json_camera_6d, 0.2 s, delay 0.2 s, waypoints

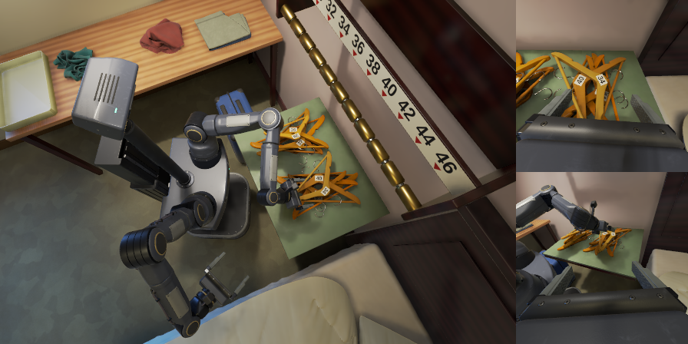R -88 349 888, 62 -55 56, 74 64 -20, 110. L 217 94 1095, 80 -3 60, 27 91 -32, 110. Base. Camera 1966, -4 -32 -95
{"right": {"position": [-0.088, 0.349, 0.888], "rotation": [0.245, -0.544, -0.803, 0.745, 0.635, -0.203], "gripper": 0.110}, "left": {"position": [0.217, 0.094, 1.095], "rotation": [0.534, -0.413, -0.738, 0.266, 0.910, -0.317], "gripper": 0.110}, "base": [0.000, 0.000, 0.000]}

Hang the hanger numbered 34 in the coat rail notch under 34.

{"right": {"position": [-0.088, 0.348, 0.888], "rotation": [0.244, -0.545, -0.802, 0.745, 0.635, -0.205], "gripper": 0.110}, "left": {"position": [0.224, 0.098, 1.113], "rotation": [0.534, -0.413, -0.738, 0.266, 0.910, -0.317], "gripper": 0.067}, "base": [0.000, 0.001, -0.001]}
